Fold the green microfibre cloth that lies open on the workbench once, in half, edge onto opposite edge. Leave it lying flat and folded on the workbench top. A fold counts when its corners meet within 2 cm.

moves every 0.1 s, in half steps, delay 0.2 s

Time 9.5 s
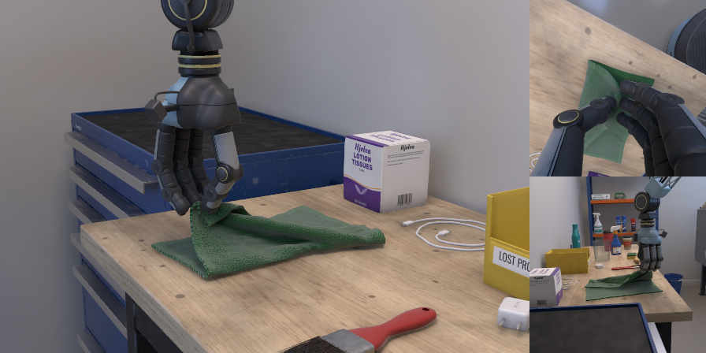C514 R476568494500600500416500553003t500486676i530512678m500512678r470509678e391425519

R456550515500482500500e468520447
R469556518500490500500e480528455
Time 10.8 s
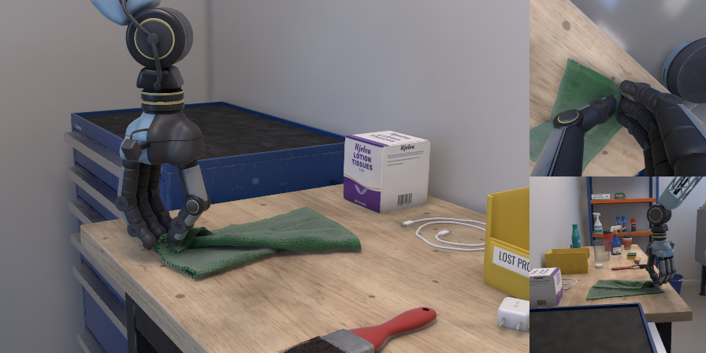C514 R466582497500600500408500539007t500484676i530514678m500514678r470512678e385430508

R492502503r500516500
R491502504m500509500
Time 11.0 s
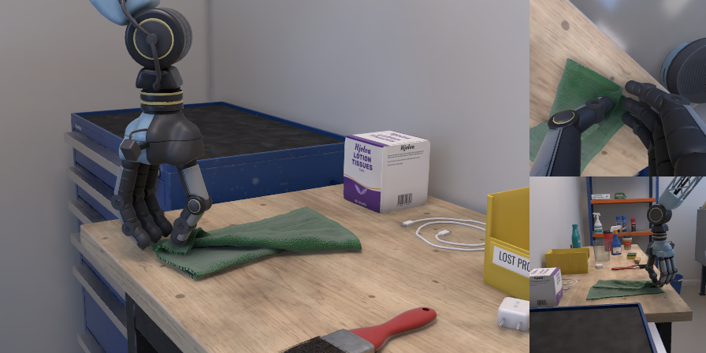C514 R465582497500600500408500539030t500472677i530527678m500525678r470525679e385430508

R489502506
R485500506
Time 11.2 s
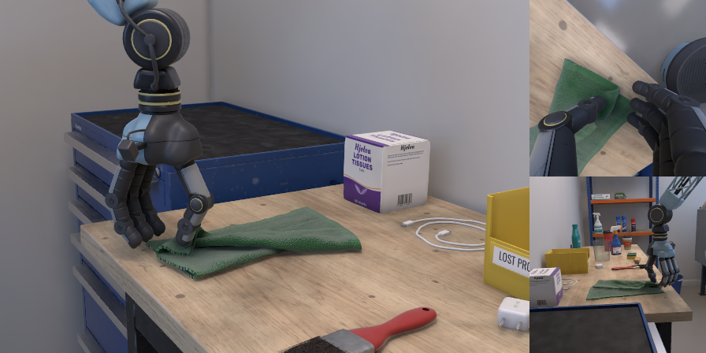C514 R464582497500600500408500539046t500464676i530534678m500533678r470533679e385430508

R480500507
R477498509
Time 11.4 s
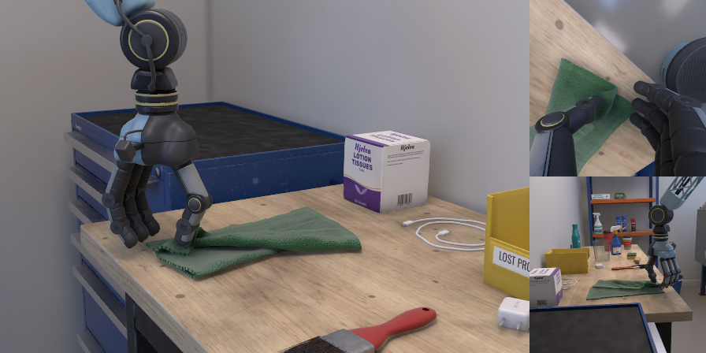C514 R463582498500600500408500539047t500463676i530534678m500534678r470534679e384429508

R474498512
R469496515
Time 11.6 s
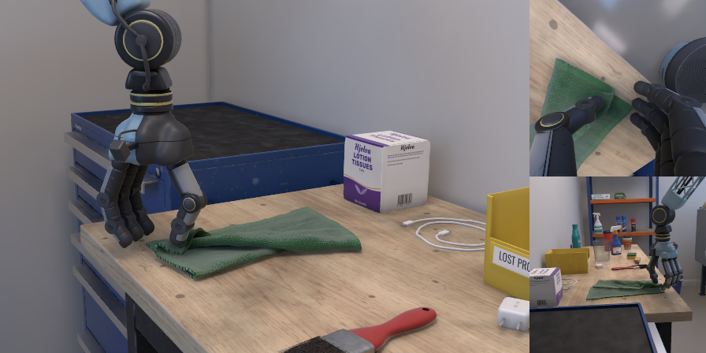C514 R460582499500600500408500539048t500463676i530534678m500534678r470534679e383427508

R469492513
R471486511
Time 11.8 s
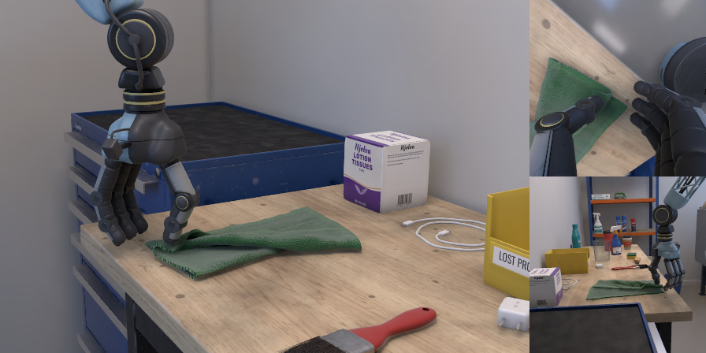C514 R457582500500600500408500539048t500463676i530534678m500534678r470534679e382425509

R477476509501504502500
R488462507501510502500
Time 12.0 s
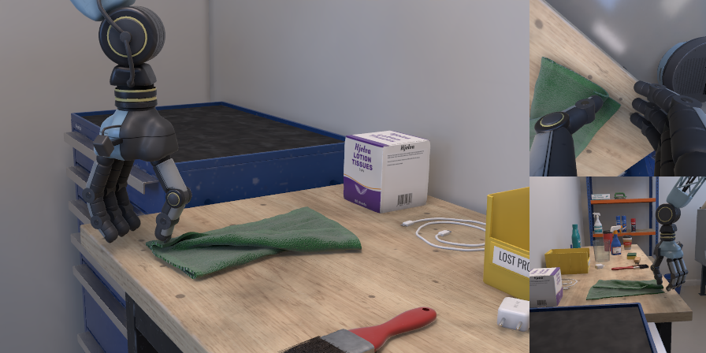C514 R454580502500600500408500539048t500463676i530534678m500534678r470534679e380423509

R501454504500518500500
R514454505500524500500
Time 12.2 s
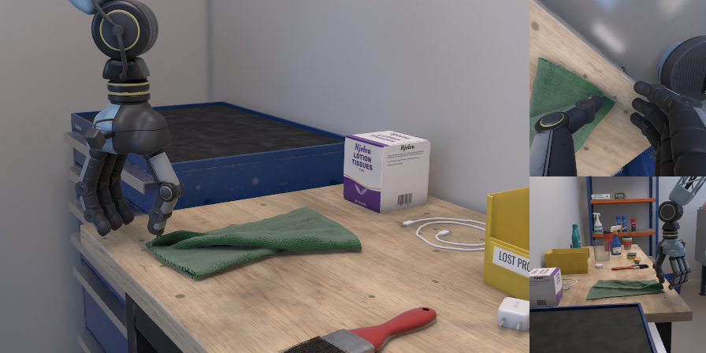C514 R453577502500600500409500542048t500463676i530534678m500534678r470534679e378419510

R529460509500530500500
R542472509500536500500
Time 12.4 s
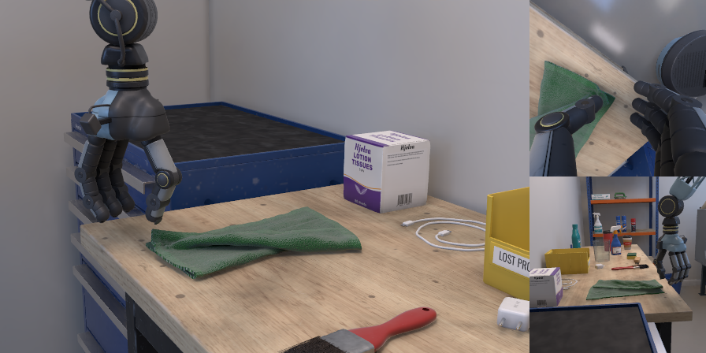C514 R454572503500600500413500550048t500463676i530534678m500534678r470534679e377416513

R550480510501538502500
R554486510500538500500
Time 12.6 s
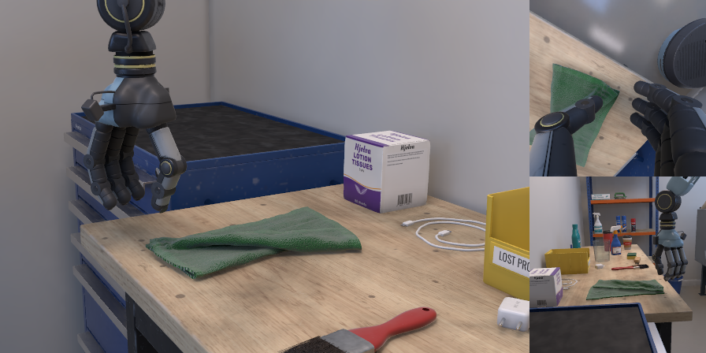C514 R459568504500600500423500563048t500463676i530534678m500534678r470534679e379415515

R554490510500536500500
R556492511500536500500
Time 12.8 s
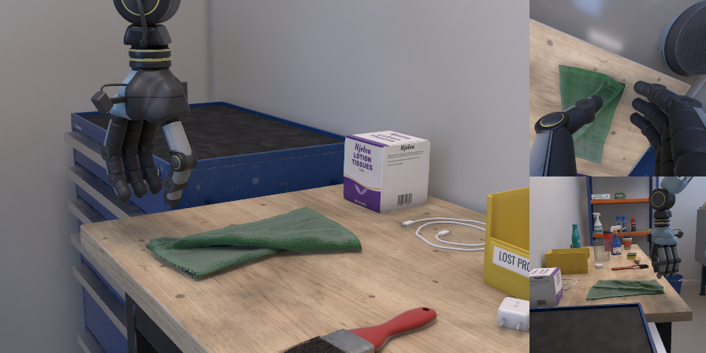C514 R464567505500600500430500571048t500463676i530534678m500534678r470534679e382416518

R557494510500538500500
R559496509500538500500
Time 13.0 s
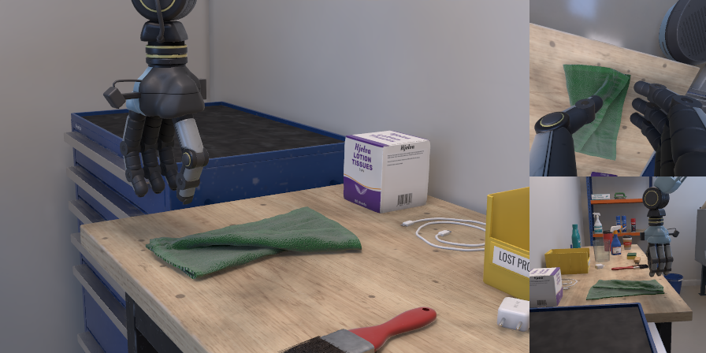C514 R471566506500600500443500582048t500463676i530534678m500534678r470534679e386418520

R558496512500536500500
R558498512499536498500
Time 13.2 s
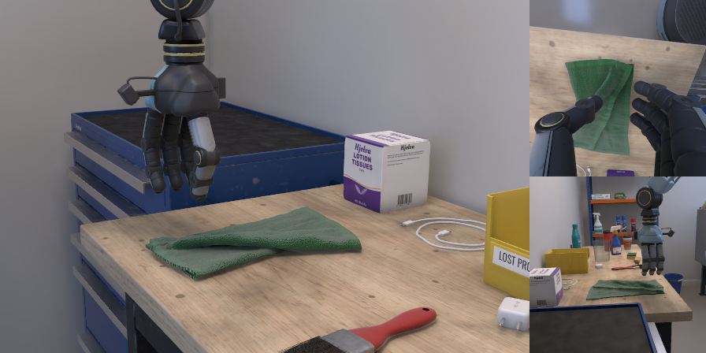C514 R476566507499600500452499588048t500463676i530534678m500534678r470534679e390421523

R561500512499536498500
R563500511500538500500
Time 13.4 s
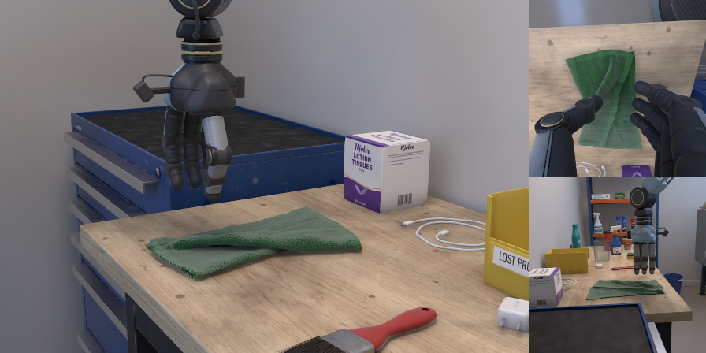C514 R484565508500600500467500595048t500463676i530534678m500534678r470534679e394423525

R563500511500538500500
R563502511499536498500
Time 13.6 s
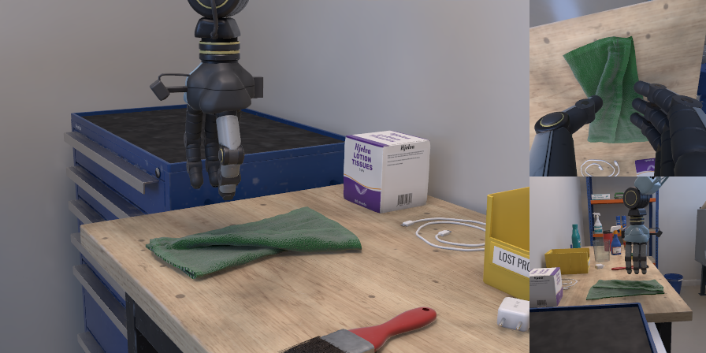C514 R489565509499600501478499597048t500463676i530534678m500534678r470534679e399427528

R563504515500536497500
R565504514502538499500
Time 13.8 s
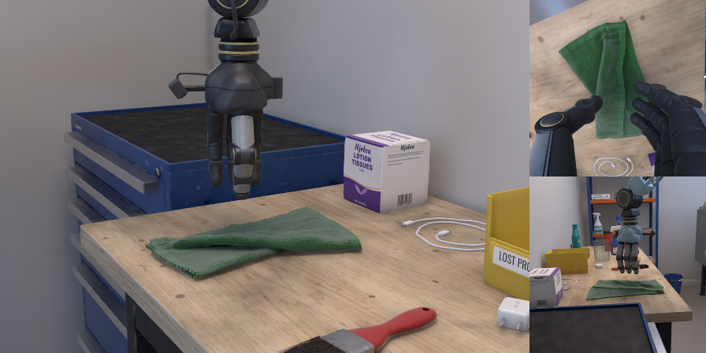C514 R495566511500600501491499600048t500463676i530534678m500534678r470534679e403430531

R567508513500538500500
R569508513500536500500
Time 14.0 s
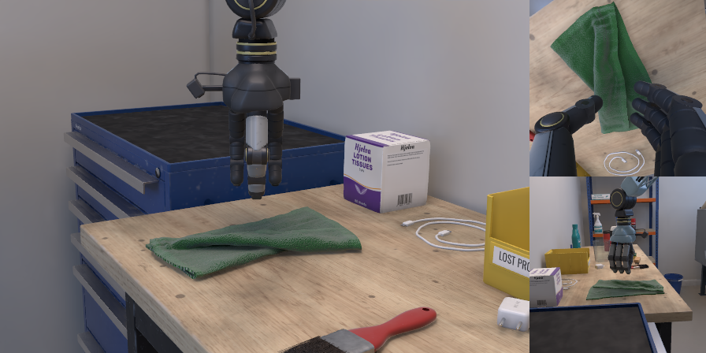C514 R504566512500600501509499600048t500463676i530534678m500534678r470534679e407435533

R569510516500536497500
R568512515500538497500
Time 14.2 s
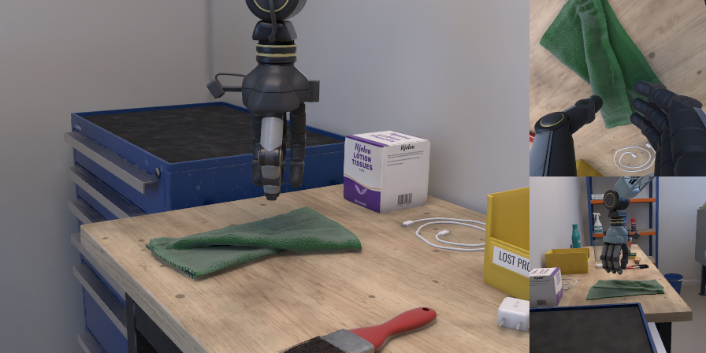C514 R510567514499600501519499598048t500463676i530534678m500534678r470534679e412441536

R568516515502538499500
R571520515502536499500
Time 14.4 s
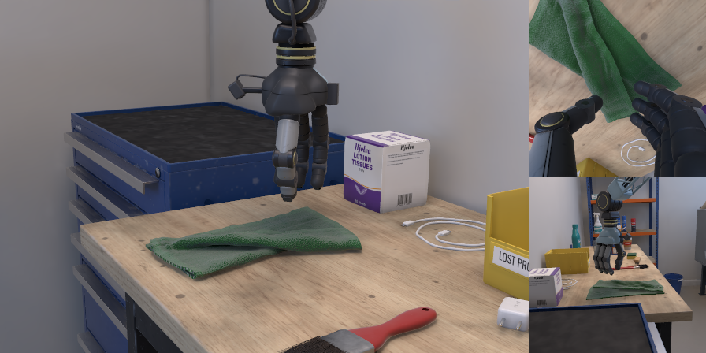C514 R517568515500600502532498595048t500463676i530534678m500534678r470534679e416448539

R564534513499532498500
R549550509499526498500
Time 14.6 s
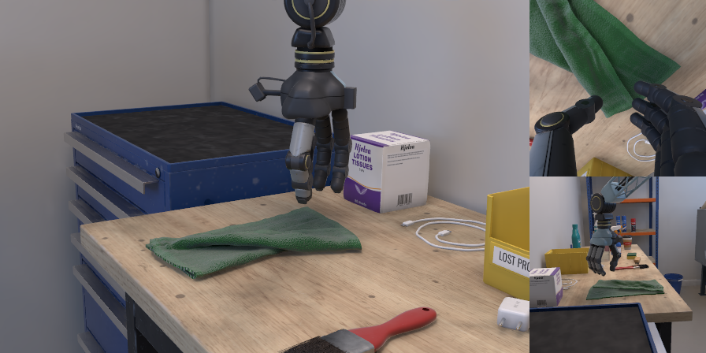C514 R524570517500600503545497589048t500463676i530534678m500534678r470534679e420457541

R528560504500516497500
R512560499
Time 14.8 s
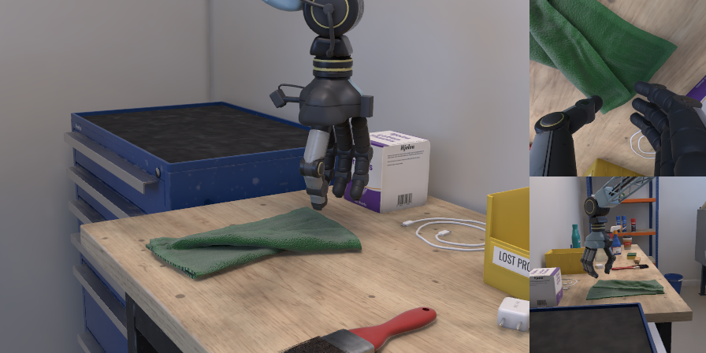C514 R530575518500600502554498584048t500463676i530534678m500534678r470534679e424468544

R500546497499502498500
R498532497
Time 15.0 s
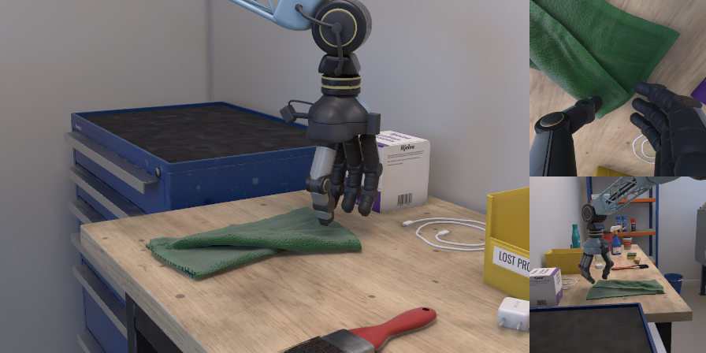C514 R531583518501600503556497583048t500463676i530534678m500534678r470534679e425474544

R499516498
hold
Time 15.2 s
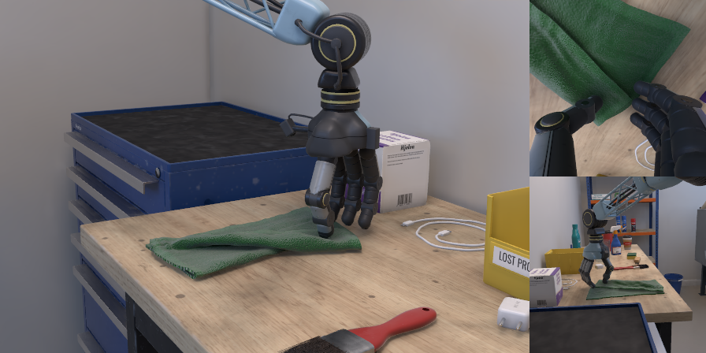C514 R531585518501600502557498582048t500463676i530534678m500534678r470534679e425477544

hold
hold
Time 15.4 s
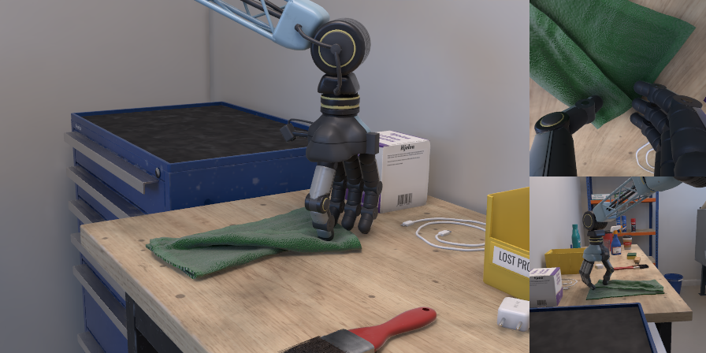C514 R531586518501600502556498583047t500463676i530534678m500534678r470534679e425477544

hold
hold
R498502497t500503501i500496500m500496500r500496500
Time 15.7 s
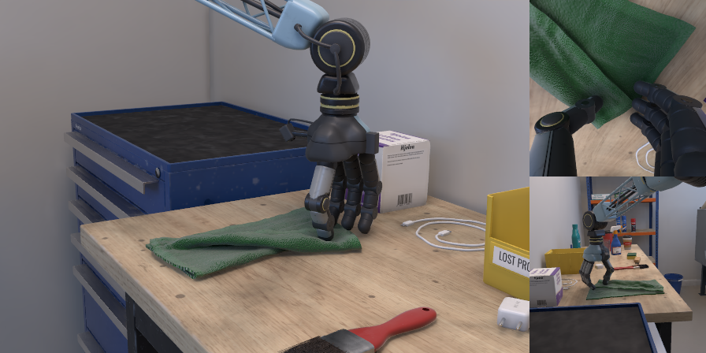C514 R531586518501600502556498583047t500463676i530534678m500534678r470534679e425477544

R495502494t500505501i500494500m500494500r500494500
R494500492t500505500
R495500494t500505500i500494500m500494500r500494500
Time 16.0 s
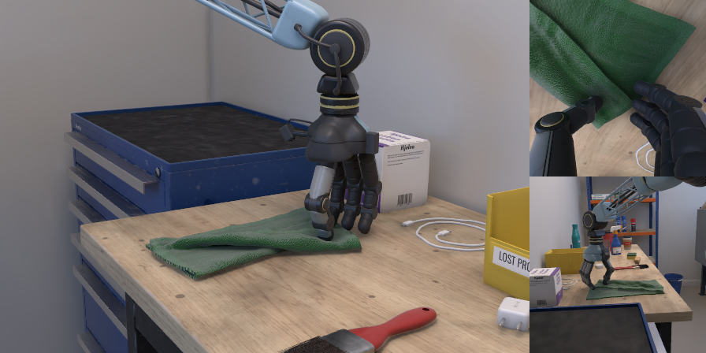C514 R531586517501600502556498583042t500466676i530531678m500532678r470531679e425476544

R495502494t500505500i500494500m500494500r500494500
R495502494t500505500i500494500m500494500r500494500
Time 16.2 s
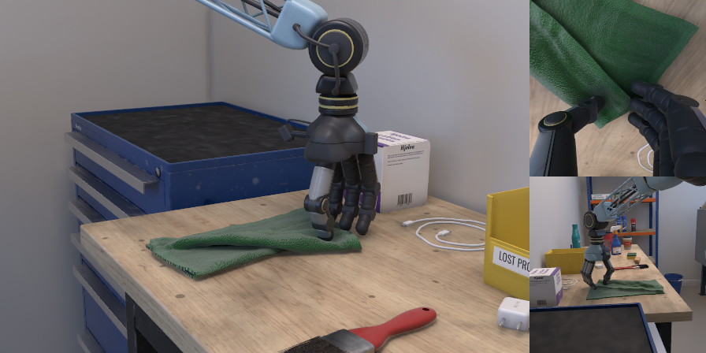C514 R530586516501600502556498583036t500469676i530528678m500528678r470528679e425476543

R495500494t500505500i500494500m500494500r500494500
R495500494t500505501i500494500m500494500r500494500
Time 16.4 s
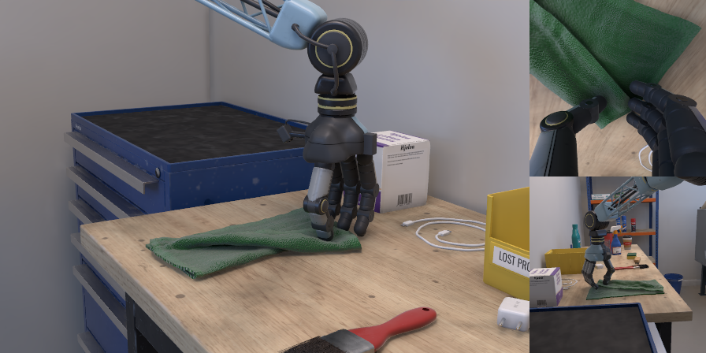C514 R530586516501600502556498583029t500472676i530524678m500525678r470525679e424475543

R495500494i500494500m500494500r500494500
R495500494t500504501i500494500m500494500r500494500
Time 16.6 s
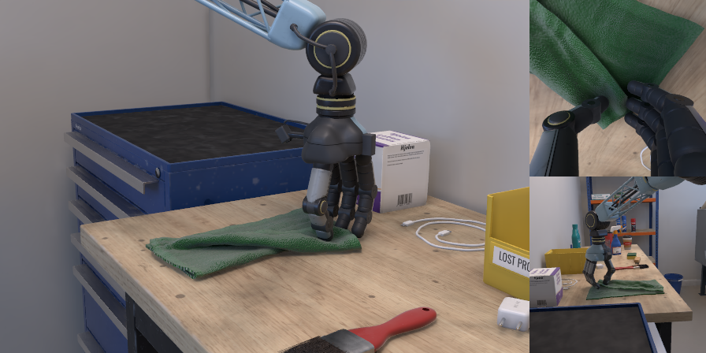C514 R529586515501600502556498583023t500475676i530521678m500522678r470521679e424475542

R495502494t500505500i500494500m500494500r500494500
R497502492t500506500i500494500m500494500r500494500
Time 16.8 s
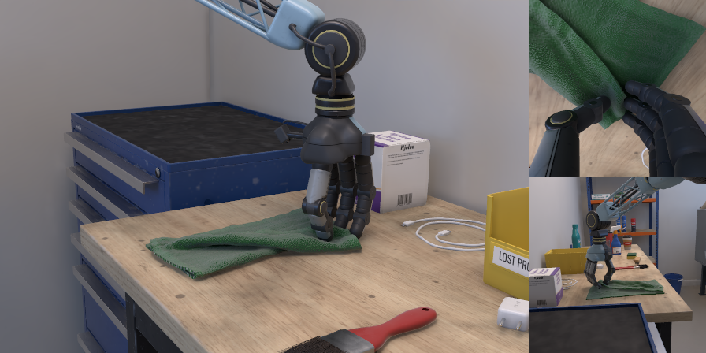C514 R529586514501600502556498583017t500478676i530518678m500518679r470518679e424474542

Rt500505500
R498500497t500504499i500497499m500497499r500497499
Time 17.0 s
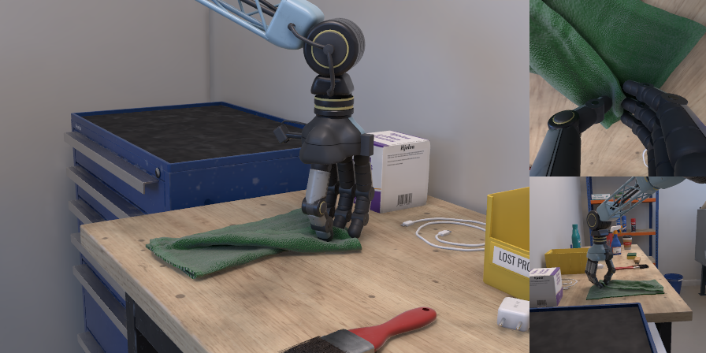C514 R528586514501600502556498583010t500481676i530514678m500515679r470514679e424474541

Rt500511495i500493497m500493497r500493497
R500498500t500516493i500491496m500490496r500490496
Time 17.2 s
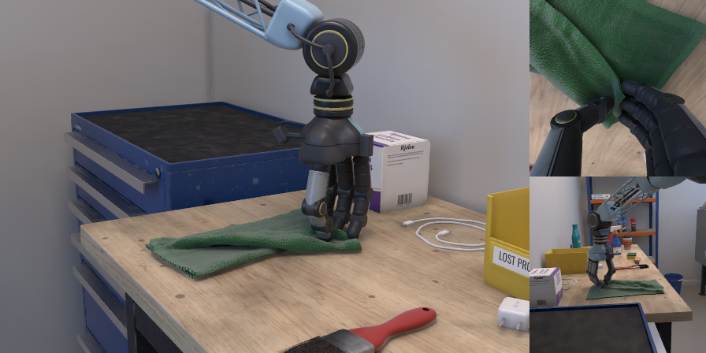C514 R528586513501600502556498583007t500483676i530512678m500513679r470513679e424474541

R501484502t500512495i500494498m500492498r500493498
R502470503t500509496m500493497r500497499
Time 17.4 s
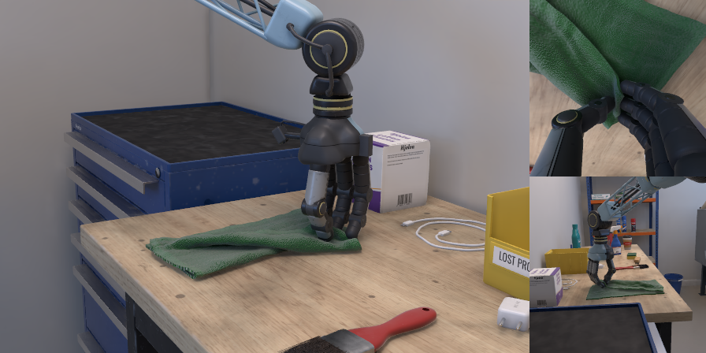C514 R528586513501600502556498583003t500486675i530508676m500512678r470508676e424474541

R502474503t500507498i500501501m500493498r500501501
Rt500505498m500493498r500502501
